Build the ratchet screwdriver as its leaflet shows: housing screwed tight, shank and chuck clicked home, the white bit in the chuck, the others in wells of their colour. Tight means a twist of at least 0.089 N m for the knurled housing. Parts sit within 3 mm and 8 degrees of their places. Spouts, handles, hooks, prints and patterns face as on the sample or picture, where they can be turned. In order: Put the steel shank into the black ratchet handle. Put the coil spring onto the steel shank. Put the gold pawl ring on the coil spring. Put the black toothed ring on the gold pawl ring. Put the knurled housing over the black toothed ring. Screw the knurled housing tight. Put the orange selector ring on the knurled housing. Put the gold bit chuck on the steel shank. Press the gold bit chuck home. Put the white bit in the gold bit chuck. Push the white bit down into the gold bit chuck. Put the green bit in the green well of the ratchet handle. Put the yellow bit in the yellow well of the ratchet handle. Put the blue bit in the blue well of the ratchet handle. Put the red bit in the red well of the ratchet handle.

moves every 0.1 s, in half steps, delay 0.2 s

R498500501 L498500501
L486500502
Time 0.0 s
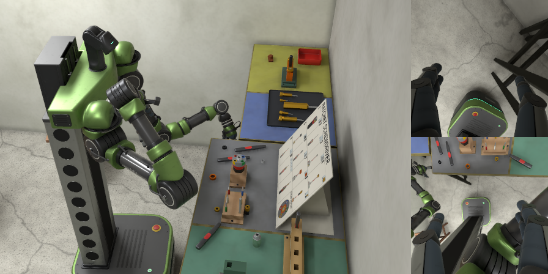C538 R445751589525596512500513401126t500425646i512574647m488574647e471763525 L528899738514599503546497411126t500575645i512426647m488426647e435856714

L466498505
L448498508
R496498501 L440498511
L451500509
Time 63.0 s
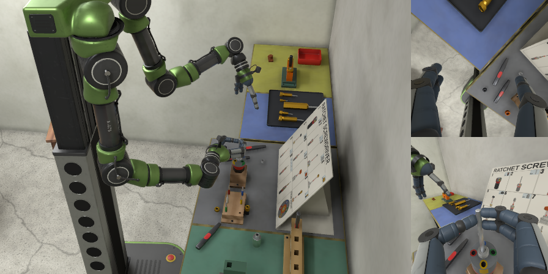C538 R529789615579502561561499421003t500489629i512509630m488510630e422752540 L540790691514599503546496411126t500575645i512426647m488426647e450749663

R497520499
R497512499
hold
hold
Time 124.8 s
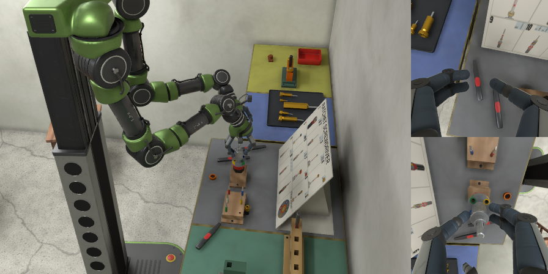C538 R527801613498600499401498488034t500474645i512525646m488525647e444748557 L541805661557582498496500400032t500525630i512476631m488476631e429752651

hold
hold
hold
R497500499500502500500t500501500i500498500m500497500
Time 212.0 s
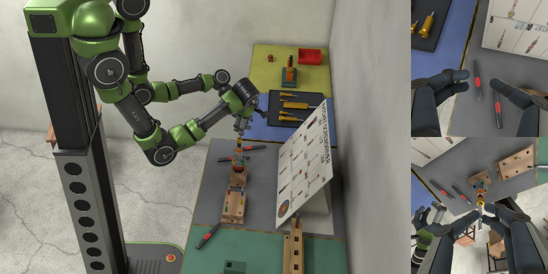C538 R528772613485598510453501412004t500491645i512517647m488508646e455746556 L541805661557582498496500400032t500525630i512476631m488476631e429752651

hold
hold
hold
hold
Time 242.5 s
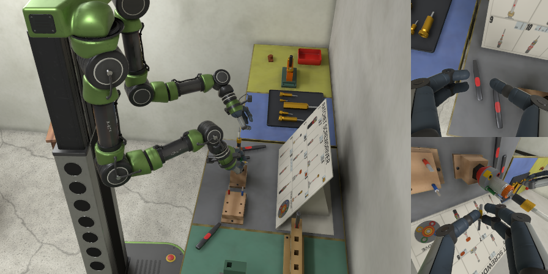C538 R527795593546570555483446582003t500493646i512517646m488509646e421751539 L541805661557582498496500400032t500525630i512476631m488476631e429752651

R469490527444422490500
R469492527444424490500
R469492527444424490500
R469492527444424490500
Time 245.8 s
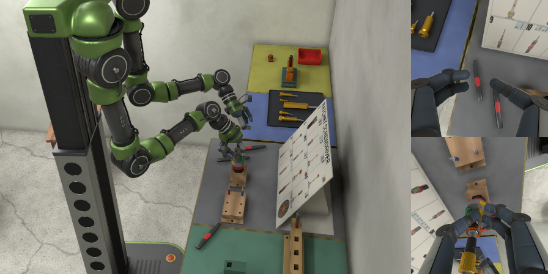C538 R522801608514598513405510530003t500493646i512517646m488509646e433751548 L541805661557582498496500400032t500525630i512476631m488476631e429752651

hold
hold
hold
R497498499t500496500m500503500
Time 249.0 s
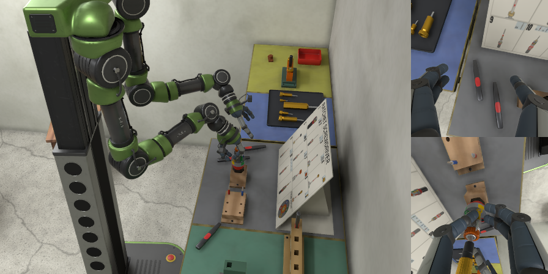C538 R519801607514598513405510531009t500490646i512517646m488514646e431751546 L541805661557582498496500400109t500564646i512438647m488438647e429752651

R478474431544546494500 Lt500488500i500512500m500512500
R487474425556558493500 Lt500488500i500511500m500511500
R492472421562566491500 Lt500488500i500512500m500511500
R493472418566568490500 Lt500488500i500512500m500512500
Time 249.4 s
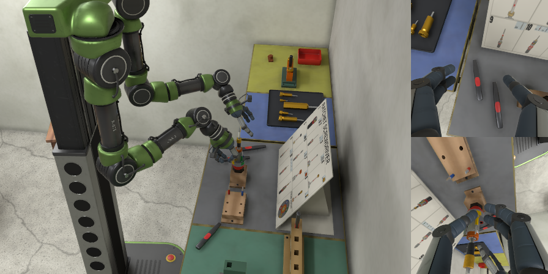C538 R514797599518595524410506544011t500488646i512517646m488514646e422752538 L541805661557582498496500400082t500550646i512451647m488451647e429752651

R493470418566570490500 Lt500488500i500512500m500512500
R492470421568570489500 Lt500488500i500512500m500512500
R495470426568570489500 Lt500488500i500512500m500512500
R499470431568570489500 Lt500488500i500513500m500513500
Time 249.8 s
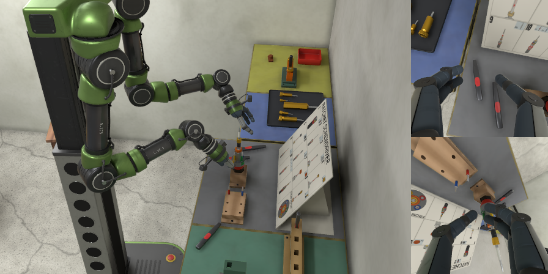C538 R513793587535582545431490572011t500488646i512517646m488514646e407749530 L541805661557582498496500400054t500536646i512465647m488465647e429752651

R504468440568570491500 Lt500495500i500505500m500505500
R510466446568570491500 Lt500495499i500504499m500504499
R515466455570568490500 Lt500496500i500504500m500504500
R521466462570568490500 Lt500498499i500502499m500503499
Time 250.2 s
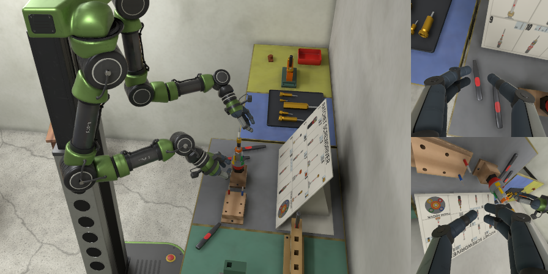C538 R514788576558561554460463584011t500488646i512517646m488514646e394745529 L541805661557582498496500400027t500522646i512478647m488478647e429752651

R526464471571566492500 L499500490501502504500t500495499i500504499m500504499
R531462478571566492500 L502500474503506510500t500499500i500501500m500501500
R538460486573566492500 L506502448507510517500t500497500i500502500m500502500
R544460492573564492500 L511504423510516526500t500500501i500501501
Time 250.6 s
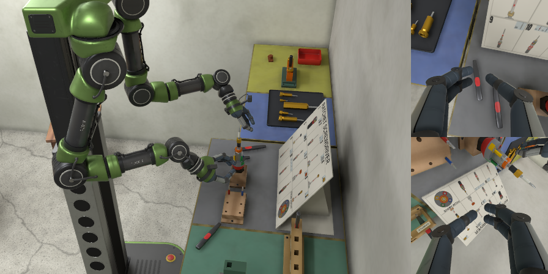C538 R517782569580538547488434574011t500488646i512517646m488514646e389744529 L541805661557582498496500400021t500519645i512481646m488481646e429752651

R547458497575564491500 L513504402512520532500t500498500i500501500
R548458499575564491500 L515506388514522538500t500501500
R546458500575564491500 L516506379515522539500t500501500
R544460499573564493500 L518506377515524541500
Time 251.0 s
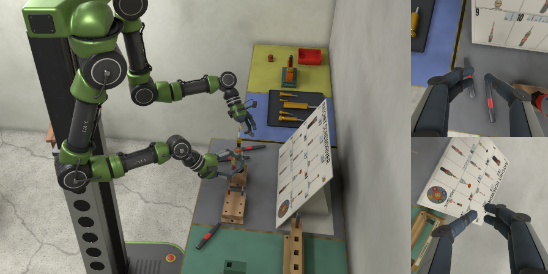C538 R524775567594519527505410544011t500488646i512517646m488514646e392745528 L542806651547588498488504401017t500517645i512482647m488483646e434752652

R539462496573564493500 L517506375513524542500
R533466492574564495500 L517506375513524542500
R527468487574564495500 L513506374513524542500
R522472483574564495500 L507506376513524540500
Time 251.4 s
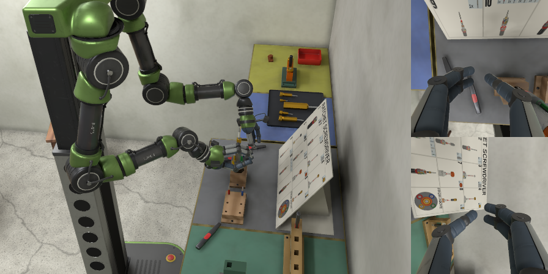C538 R532769567600509499509400503011t500488646i512517646m488514646e401748529 L545808632527596501475508404018t500518645i512483646m488483646e448750651

R518474477574566495500 L497506377510524539500
R512476473574566495500 L485508381507522536500
R507478468575564497500 L471510383503520530500
R502480466575564497500 L456510388500518527500
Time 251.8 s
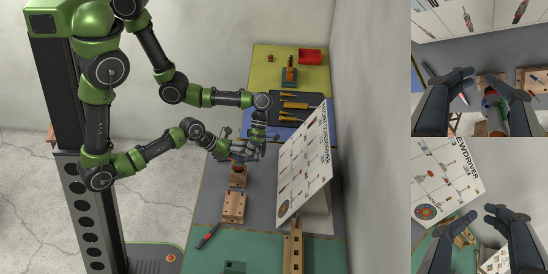C538 R536764563594514469500408462011t500488646i512517646m488514646e409750532 L546809613505600506461508408018t500518645i512483646m488483646e466744644

R499482463575564497500 L443510394497516524500
R498482461575564497500 L436510403494514521500
R497484459575564499500 L434510418490510516500
R497484459575564499500 L442508437491508511500
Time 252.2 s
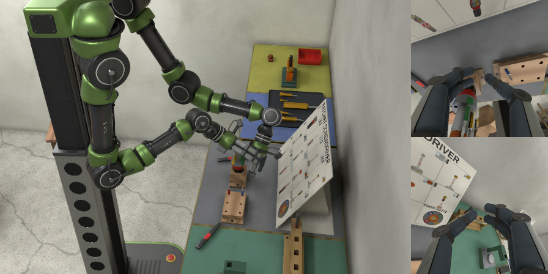C538 R537762558579530447480430431011t500488646i512517646m488514646e415751536 L541811595490599508451502413018t500518645i512483646m488483646e475739635

R497484459573564500500 L455506458
R497484457573564500500 L474502477495502504500
R497484457571562498500
R497484459569558499500
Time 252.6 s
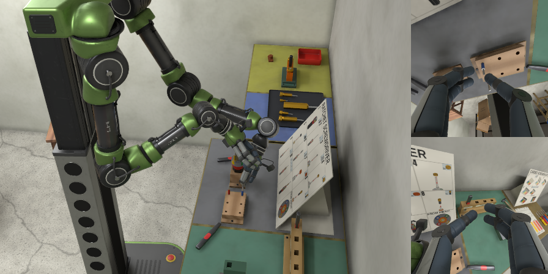C538 R537760551559553439454461420011t500488646i512517646m488514646e420751539 L532813583483598505446495416018t500518645i512483646m488483646e474738631

R497486465560552498500
R497488471548542499500
R498492480533530498500
hold
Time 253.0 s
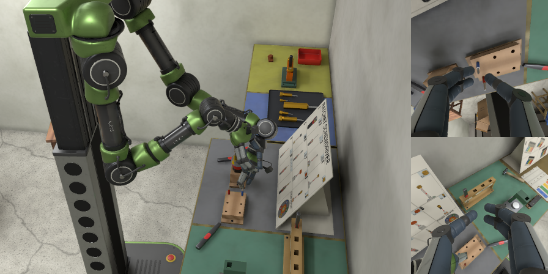C538 R536758544541575448429490430011t500488646i512517646m488514646e425752541 L530813582482598504446493416018t500518645i512483646m488483646e473739631

hold
hold
hold
hold
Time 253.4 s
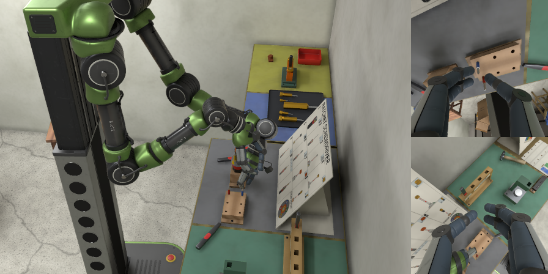C538 R536758542535582454421500439011t500488646i512517646m488514646e427752542 L530813582482598504446493416018t500518645i512483646m488483646e473739631

hold
hold
R497498503
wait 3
L498516501
L498532501
L498550501
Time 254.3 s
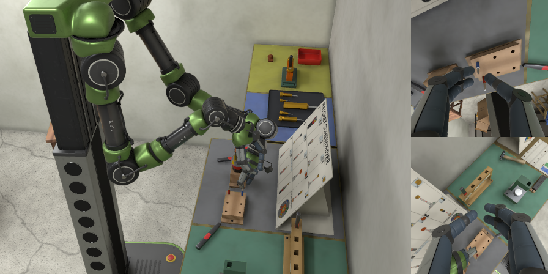C538 R536758542535582454421500439011t500488646i512517646m488514646e427752541 L530813582482598504446493416018t500518645i512483646m488483646e473739631

L498554501
L499548503
L499536503
L499522503
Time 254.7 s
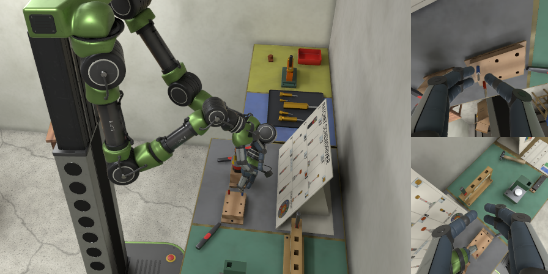C538 R536758542535582454421500439011t500488646i512517646m488514646e427752542 L530819582482598504446493416018t500518645i512483646m488483646e476737630

hold
L498502501
hold
hold
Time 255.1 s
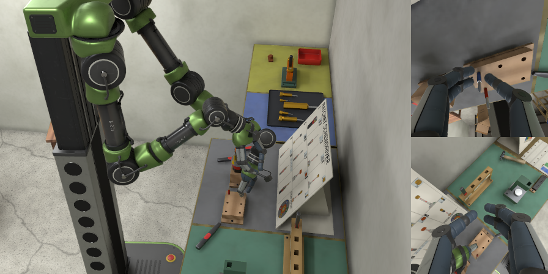C538 R536758542535582454421500439011t500488646i512517646m488514646e427752542 L530824582482598504446493416018t500518645i512483646m488483646e478736629

Lt500497501m500503500
hold
Lt500496501m500503501
Lt500495500m500503501
Lt500494499m500503500
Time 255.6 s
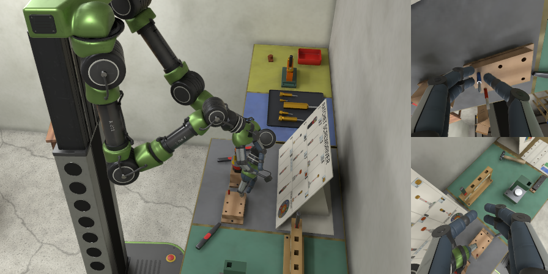C538 R536758542535582454421500439011t500488646i512517646m488514646e427752542 L530824582482598504446493416014t500515646i512483646m488485646e478736629

Lt500494498m500504499
Lt500496499m500505499
hold
Lm500504499
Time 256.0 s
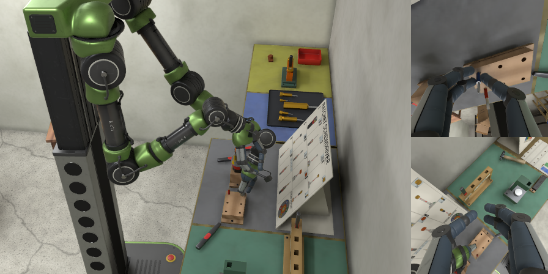C538 R536758542535582454421500439011t500488646i512517646m488514646e427752542 L530824582482598504446493416006t500509645i512483646m488488646e478736629

Lt500498499m500504499
Lt500497499m500504499
Lt500496499m500504499
Lt500496499m500505499
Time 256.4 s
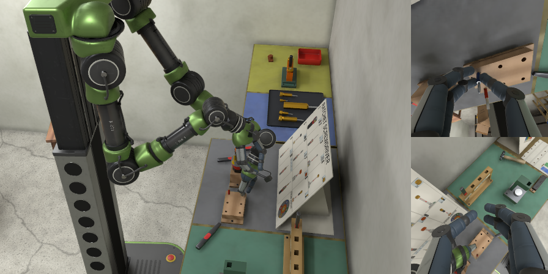C538 R536758542535582454421500439011t500488646i512517646m488514646e427752542 L530824582482598504446493416004t500508645i512483646m488491646e478736629

Lt500496498
Lm500506497
L498494501
L498486501
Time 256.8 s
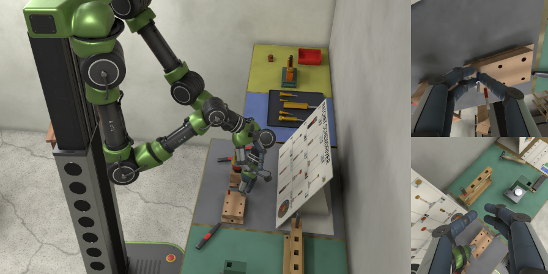C538 R536758542535582454421500439011t500488646i512517646m488514646e427752542 L530824582482598504446493416003t500507645i512483646m488491647e478736629

L498474501
L498466501
L496462501
L496464501
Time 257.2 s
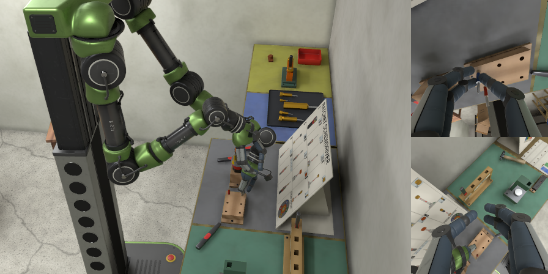C538 R536758542535582454421500439011t500488646i512517646m488514646e427752542 L531822582482598504446493416003t500507644i512483646m488491646e477736629

L496472501
hold
hold
hold
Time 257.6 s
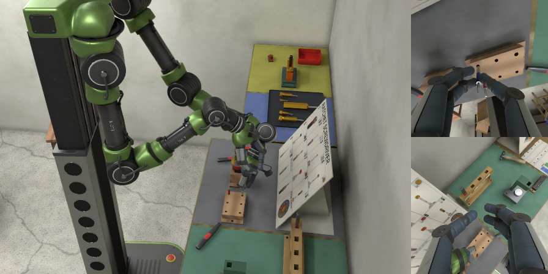C538 R536758542535582454421500439011t500488646i512517646m488514646e427752542 L530817582483598503446493416003t500507644i512483646m488491646e475738630

hold
L502482512499496496500
L503464524496492493500
L507438542494484487500
L509418556490478482500
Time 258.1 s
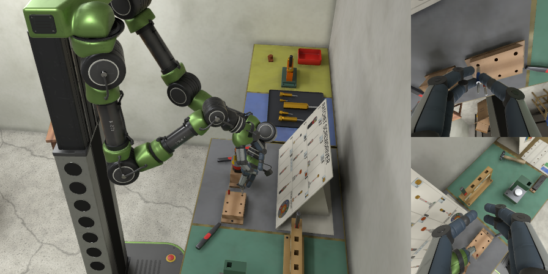C538 R536758542535582454421500439011t500488646i512517646m488514646e427752541 L530816582483598503447493416003t500507644i512483646m488491646e474738631

L511404568488474481500
L513398575487472479500
L514404577490470482500
R498500501 L515418579494468487500
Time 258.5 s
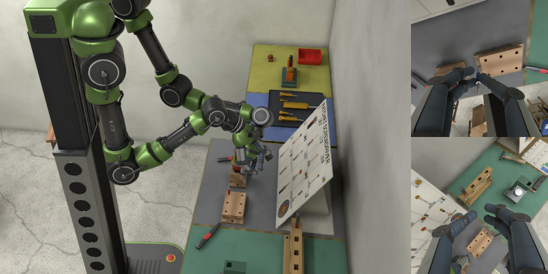C538 R536758542535582454421500439011t500488646i512517646m488514646e427752542 L532805589491600498455494411003t500507644i512483646m488491646e465744638

L517440581497468497500
L519462580502468506500
L522484581505468515500
L521502579509466522500
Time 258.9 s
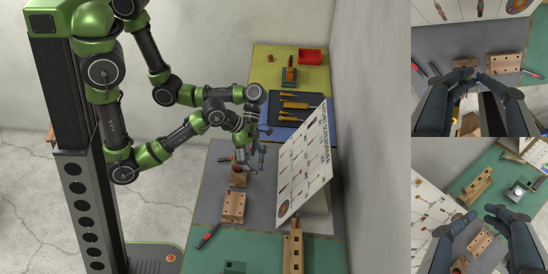C538 R536758542535582454421500439011t500488646i512517646m488514646e427752542 L535792601499600492469492405003t500507644i512483646m488491646e458747644

L518512576510468526500
L513518567510472526500
L501518544509478520500
L488516521507486515500
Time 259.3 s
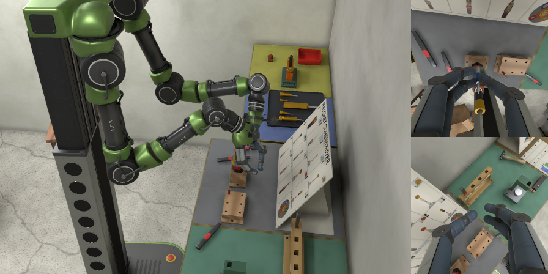C538 R536758542535582454421500439011t500488646i512517646m488514646e427752542 L538791614491599494488493401003t500507644i512483646m488491646e461746647

L472514496
L460514481503496503500
L464514478
L471514482
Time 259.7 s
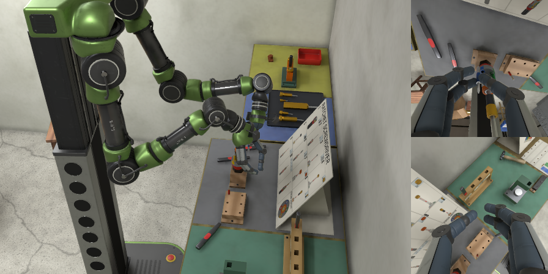C538 R536758542535582454421500439011t500488646i512517646m488514646e427752541 L538794619481598497498496400003t500507644i512483646m488491646e463746648

L482512489
hold
L497502499
hold
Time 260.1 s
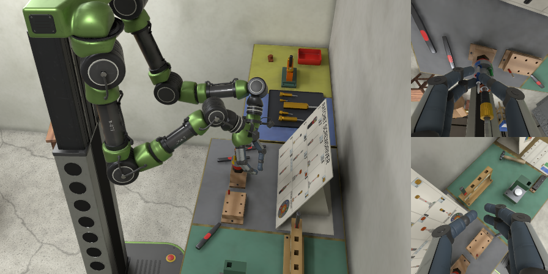C538 R536758542535582454421500439011t500488646i512517646m488514646e427752541 L533796616481598498499497400003t500507644i512483646m488491646e458747647

hold
hold
L496500499
L494504500
L494510500
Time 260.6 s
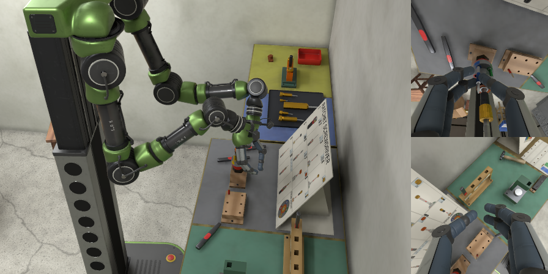C538 R536758542535582454421500439011t500488646i512517646m488514646e427752541 L533796616481598497499497400003t500507644i512483646m488491646e458747647

L496514499
hold
hold
hold
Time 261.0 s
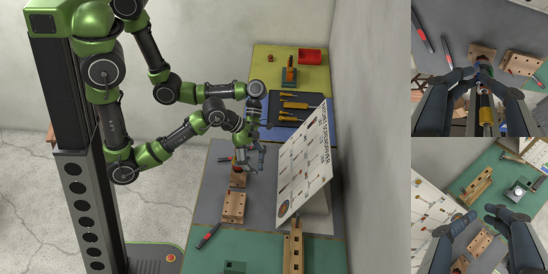C538 R536758542535582454421500439011t500488646i512517646m488514646e427752541 L532798616481598497499497400003t500507644i512483646m488491646e458748647

L496500501
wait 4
L498506501
L498514501
L498518501
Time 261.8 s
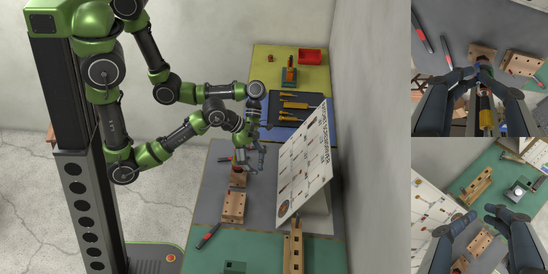C538 R536758542535582454421500439011t500488646i512517646m488514646e427752541 L532798616481598497499497400003t500507644i512483646m488491646e457748647

L498518501
L498514501
L497508499
hold
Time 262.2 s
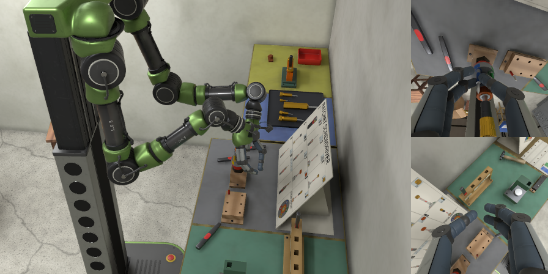C538 R536758542535582454421500439011t500488646i512517646m488514646e427752541 L532801616481598497499497400003t500507644i512483646m488491646e457748647

hold
hold
L498498501t500506501m500497500
hold
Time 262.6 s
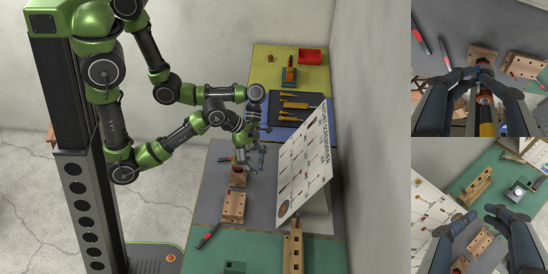C538 R536758542535582454421500439011t500488646i512517646m488514646e427752541 L532802616481598497499497400003t500507644i512483646m488491646e457748647

Lt500506501
Lt500506501m500497500
Lt500507501m500497500
Lt500505501m500498500
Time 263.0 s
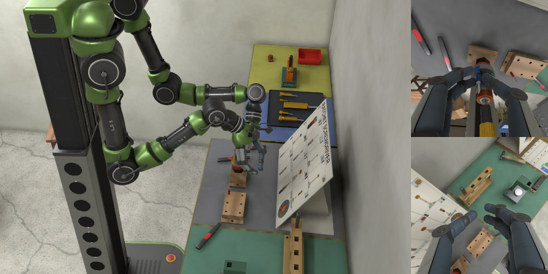C538 R536758542535582454421500439011t500488646i512517646m488514646e427752541 L532802616481598497499497400010t500513645i512483646m488488646e457748647

Lt500502501
Lt500497500
Lt500496499
Lt500496499
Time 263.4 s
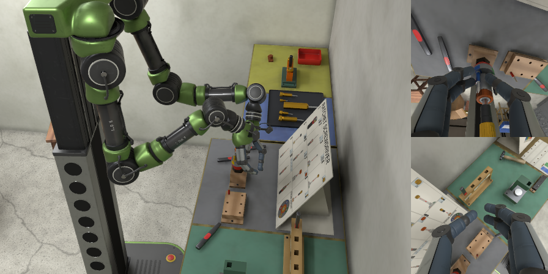C538 R536758542535582454421500439011t500488646i512517646m488514646e427752541 L532802616481598497499497400017t500518647i512483646m488486646e457748647

Lt500495499
Lt500494499
Lt500494499
hold
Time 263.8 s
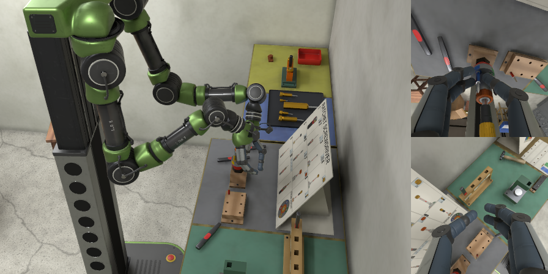C538 R536758542535582454421500439011t500488646i512517646m488514646e427752541 L532802616481598497499497400011t500513646i512483646m488486646e457748647

L499498503t500501500
L512494511t500505501
L528488523
L541482531t500505501
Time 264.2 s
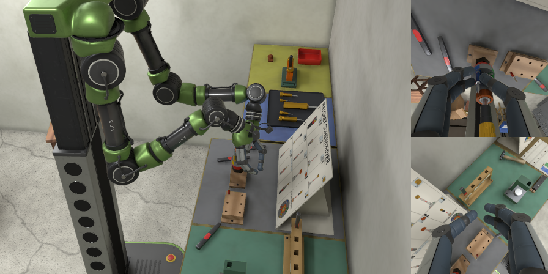C538 R536758542535582454421500439011t500488646i512517646m488514646e427752541 L532802616481598497499497400008t500510645i512483646m488486646e457748647

L544480534t500501500
L534486527t500499500
hold
hold
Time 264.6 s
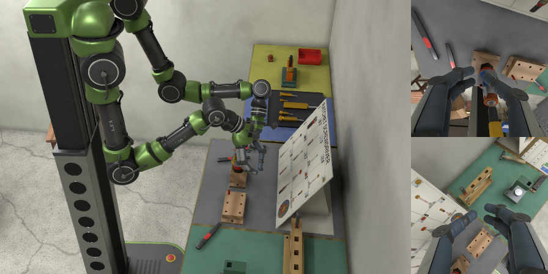C538 R536758542535582454421500439011t500488646i512517646m488514646e427752541 L538800620481598497499497400013t500514646i512483646m488486646e462746648

hold
hold
hold
Lt500505500m500497501
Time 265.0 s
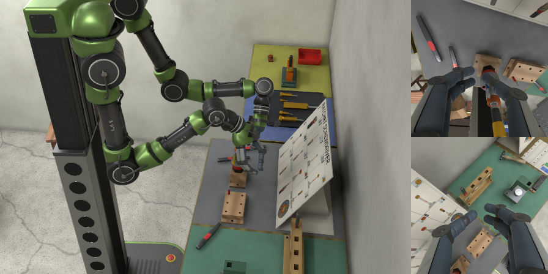C538 R536758542535582454421500439011t500488646i512517646m488514646e427752541 L540799622481598497499497400011t500513646i512483646m488486646e465745648

Lt500513500i500492501m500488501
Lt500519500i500485501m500486501
Lt500524500i500481501m500480500
Lt500528499i500476500m500475500
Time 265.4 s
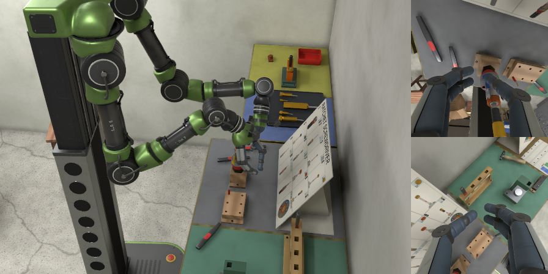C538 R536758542535582454421500439011t500488646i512517646m488514646e427752541 L540799622481598497499497400024t500521646i512479647m488480647e465745648

Lt500528500i500476501m500476501
Lt500528499i500468499m500468499
Lt500526500i500475500m500474500
hold
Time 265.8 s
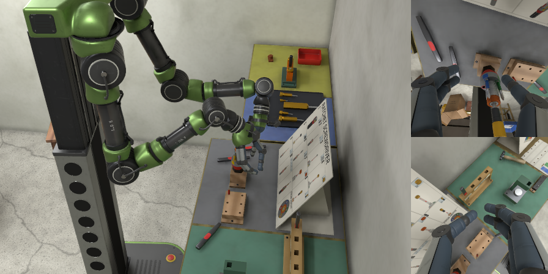C538 R536758542535582454421500439011t500488646i512517646m488514646e427752541 L540799622481598497499497400084t500553646i512452648m488453648e465745648

Li500492499m500492499
L497498499t500498500i500501499m500501499
L500496487497506499500t500488500i500509499m500509499
L500492475493514498500i500510499m500510499
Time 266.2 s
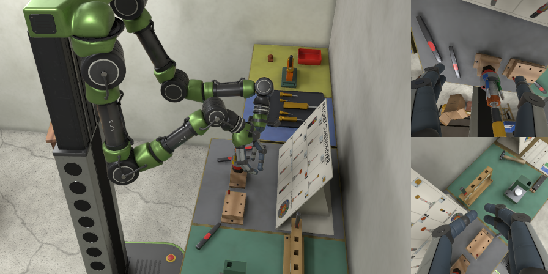C538 R536758542535582454421500439011t500488646i512517646m488514646e427752541 L540799622481598497499497400126t500575646i512430647m488430647e465745648

L503490455489524497500t500491499i500510499m500510499
L503488438484532497500t500491499i500511500m500511500
L500490427484538495500t500490499i500512500m500512500
L494494420484542495500t500489500i500512500m500512500
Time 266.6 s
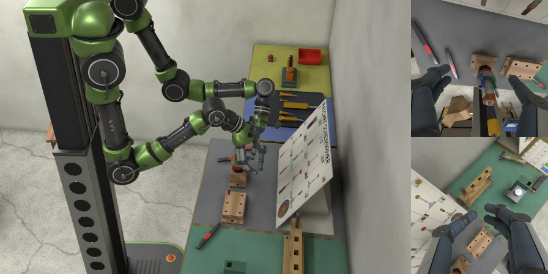C538 R536758542535582454421500439011t500488646i512517646m488514646e427752541 L541798617482598495491494401102t500562646i512442647m488442647e466745648

L483502419486544496500t500488500i500512500m500512500
L473510421489544497500t500488500i500512500m500512500
L463518424492544496500t500488500i500512500m500512500
L451526425497544497500t500488500i500512500m500512500
